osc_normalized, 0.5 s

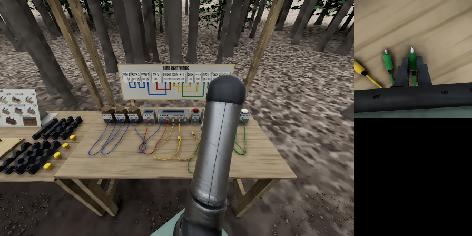R 390 -403 31, 14 -22 -97, -83 -56 0, 11. Head -33 39. Camera 4 104 665, 65 -42 -63, -54 -84 0

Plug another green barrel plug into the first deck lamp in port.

[0.201, -0.508, 0.108, 0.003, -0.005, 0.359, 0.99, 0.000, 0.000]
